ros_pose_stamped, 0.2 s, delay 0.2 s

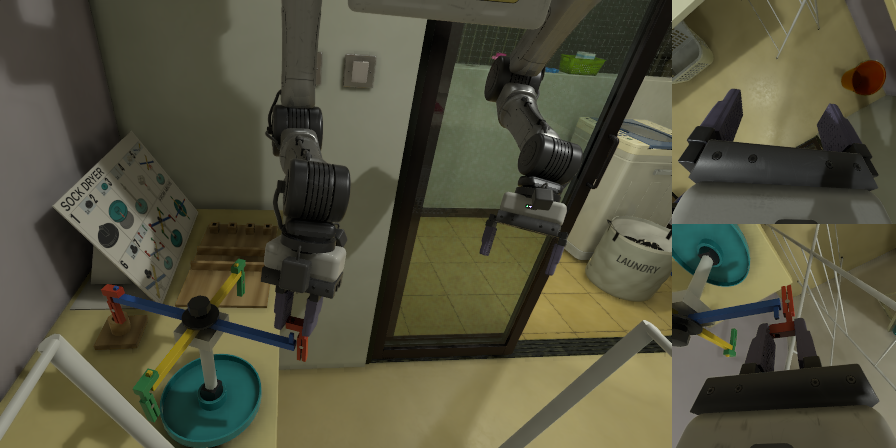R 422 -126 264, 34 -2 -94, 6 100 0, 27. L 196 198 274, 49 -12 -87, -42 -90 -11, 94. Base. Camera 777 -31 645, -84 -13 -53, -20 98 8
right_pose: {position: {x: 0.4221, y: -0.1259, z: 0.2645}, orientation: {x: 0.031, y: 0.984, z: -0.003, w: 0.173}}
right_gripper: {position: 0.0270}
left_pose: {position: {x: 0.1961, y: 0.1976, z: 0.2740}, orientation: {x: 0.941, y: -0.221, z: 0.258, w: 0.001}}
left_gripper: {position: 0.0940}
base: {forward: 0.0000, left: 0.0000, turn_left: 0.000}

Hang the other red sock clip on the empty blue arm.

right_pose: {position: {x: 0.4245, y: -0.1267, z: 0.2585}, orientation: {x: 0.030, y: 0.985, z: -0.004, w: 0.171}}
right_gripper: {position: 0.0180}
left_pose: {position: {x: 0.1958, y: 0.1978, z: 0.2740}, orientation: {x: 0.941, y: -0.221, z: 0.258, w: 0.001}}
base: {forward: 0.0001, left: -0.0001, turn_left: 0.000}
